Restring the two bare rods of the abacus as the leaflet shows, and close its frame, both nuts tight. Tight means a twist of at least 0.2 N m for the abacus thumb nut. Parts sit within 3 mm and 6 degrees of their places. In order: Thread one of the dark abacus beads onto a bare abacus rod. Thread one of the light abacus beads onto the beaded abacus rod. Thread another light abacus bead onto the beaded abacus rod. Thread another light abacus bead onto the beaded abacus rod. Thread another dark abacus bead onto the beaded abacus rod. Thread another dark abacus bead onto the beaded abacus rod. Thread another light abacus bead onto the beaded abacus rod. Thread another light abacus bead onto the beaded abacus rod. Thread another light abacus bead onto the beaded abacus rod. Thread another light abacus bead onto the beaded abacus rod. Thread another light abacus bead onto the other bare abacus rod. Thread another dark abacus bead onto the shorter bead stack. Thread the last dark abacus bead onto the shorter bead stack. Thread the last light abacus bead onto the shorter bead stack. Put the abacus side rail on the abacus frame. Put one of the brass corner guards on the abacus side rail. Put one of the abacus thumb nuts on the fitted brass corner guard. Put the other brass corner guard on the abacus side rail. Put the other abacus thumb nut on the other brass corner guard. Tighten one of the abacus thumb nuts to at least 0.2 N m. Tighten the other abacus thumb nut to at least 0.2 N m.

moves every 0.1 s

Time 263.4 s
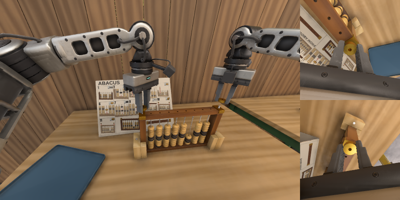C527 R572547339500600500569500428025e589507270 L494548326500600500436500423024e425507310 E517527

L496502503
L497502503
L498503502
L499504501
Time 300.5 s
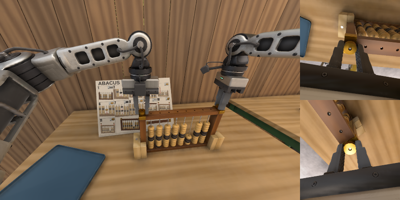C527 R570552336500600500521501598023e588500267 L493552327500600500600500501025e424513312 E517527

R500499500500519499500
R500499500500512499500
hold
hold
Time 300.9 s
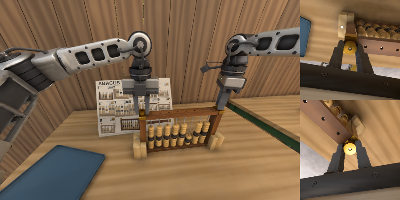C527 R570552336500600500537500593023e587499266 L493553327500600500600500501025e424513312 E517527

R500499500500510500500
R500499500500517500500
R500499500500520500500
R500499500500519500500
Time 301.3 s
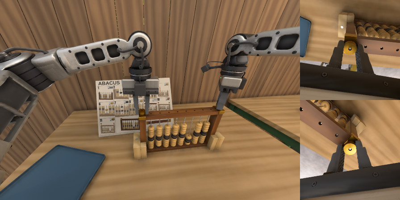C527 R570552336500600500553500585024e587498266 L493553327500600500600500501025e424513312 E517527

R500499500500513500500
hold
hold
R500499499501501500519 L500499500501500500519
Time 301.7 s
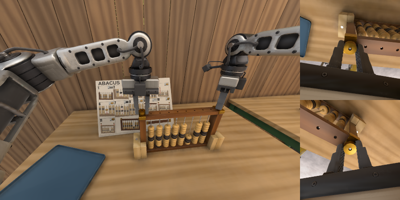C527 R570552336500600500562500578025e586498266 L493553327500600500600500501025e424513312 E517527

R500496499 L500497499
R501487498 L499487498
R501478496 L497477497
R505472486 L488472492e492483490
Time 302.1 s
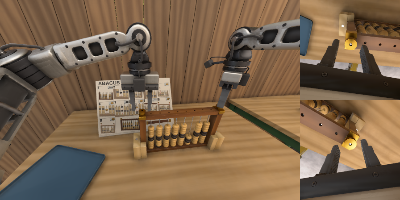C527 R570547335500600501563499578044e586496265 L492547326500600501600500501044e424511311 E517527

R510471475 L478471486e481480483
R513474468 L471474482e474481479
R513479468499500500500 L470480481e474487480
R511485474 L475486484e479495485
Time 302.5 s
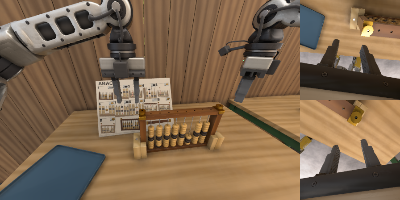C527 R575536324500600501563499578044e593489254 L481537319500600501600500501044e414504304 E517527

R508490481 L482490489e486499490
R505495490 L491494495
hold
L500500500
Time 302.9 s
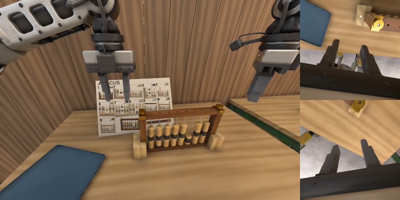C527 R577533318500600500563500578044e595488249 L476533316500600501600500501044e410503301 E517527

hold
hold
hold
R500501500
hold
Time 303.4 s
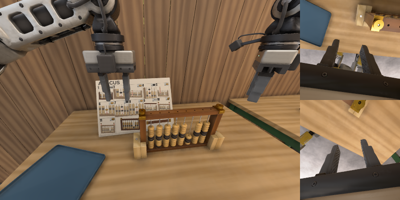C527 R577533318500600500563500578044e595488249 L476533316500600500600500501044e410503301 E517527

hold
hold
hold
hold
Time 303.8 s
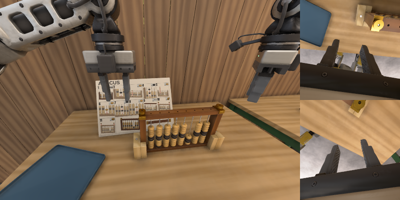C527 R577533318500600500563500578044e595488249 L476533316500600500600500501044e410503301 E517527

hold
hold
hold
hold
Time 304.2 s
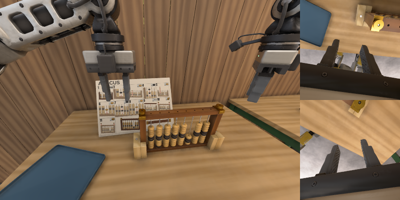C527 R577533318500600500563500578044e595488249 L476533316500600500600500501044e410503301 E517527

done
